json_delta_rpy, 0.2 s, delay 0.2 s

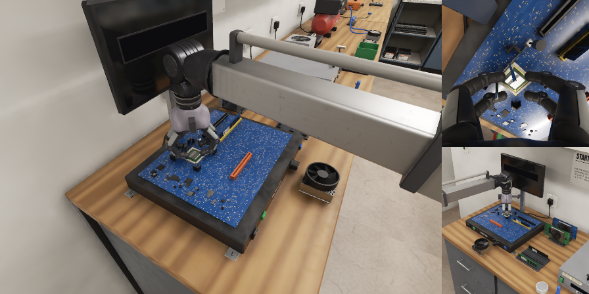R 1050 -170 62, 0 0 -100, -72 -70 0, 28, tips 19 -22 131, 18 22 131, -18 22 131, -18 -22 131. Camera 745 184 476, 40 -65 -65, -85 -52 -1

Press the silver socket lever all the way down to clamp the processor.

{"arm": {"position": {"x": -1.2, "y": -1.0, "z": 1.6}, "rotation": {"roll": 0.0, "pitch": -5.9, "yaw": 0.0}}}
